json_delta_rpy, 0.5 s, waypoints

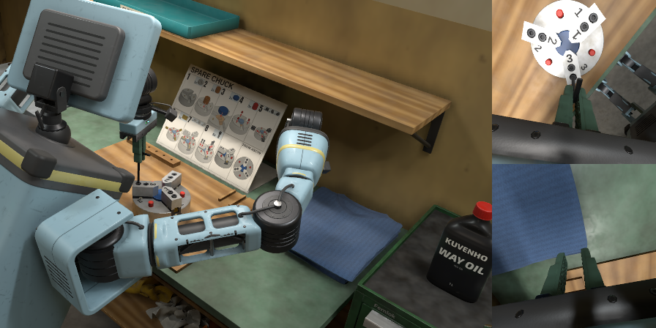R 601 -321 161, 0 -1 -100, -100 0 0, 22. L 389 32 193, 1 -3 -100, -93 -38 0, 6. Base. Camera -377 -901 893, 69 52 -50, 65 -75 11

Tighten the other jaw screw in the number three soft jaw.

{"right": {"position": {"x": -0.1, "y": -0.1, "z": 0.4}}, "left": {"position": {"x": 1.9, "y": 2.1, "z": 0.3}, "rotation": {"roll": 0.1, "pitch": 0.0, "yaw": 68.3}, "grip": 0.00}, "base": {"forward": -0.1, "left": 0.1, "turn_left": 0.0}}
